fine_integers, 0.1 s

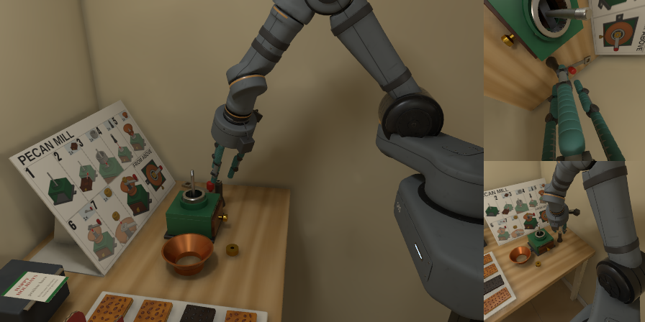R 553 -258 109, 28 -31 -91, 95 24 21, 44. Camera 361 590 544, 14 -90 -42, -99 -16 0
55291,-25773,10924,17116,20989,-919,4398

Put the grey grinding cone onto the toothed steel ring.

55874,-26290,9624,16970,21018,-970,4398
